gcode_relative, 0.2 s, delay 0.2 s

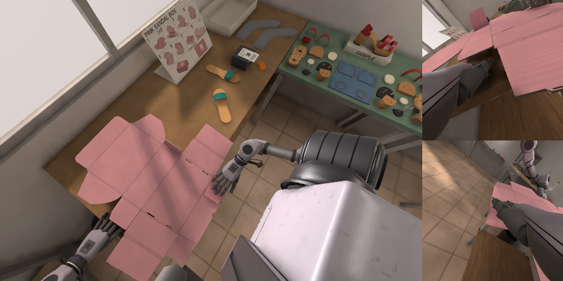R 166 -184 778, 2 15 -99, 11 98 15, 29, tips 55 104 74, 30 143 97, 5 153 102, -20 144 98, -44 122 85. L 473 317 796, 4 -17 -99, -19 97 -17, 29, tips 55 -104 74, 30 -143 97, 5 -153 102, -20 -145 97, -44 -122 85. Base. Camera 191 -46 1590, 20 -30 -93, -83 -56 0

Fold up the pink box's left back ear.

T1 G91 G1 X0.7 Y-14.1 Z29.4 A5.4 B-0.3 C0.1 S29.3
T1 M100 (ring) -0.6 2.0 -2.1
T2 G91 G1 X0.3 Y0.0 Z0.0 A0.0 B0.0 C0.0 S28.9
T2 M100 (middle) 0.0 -0.4 -1.1
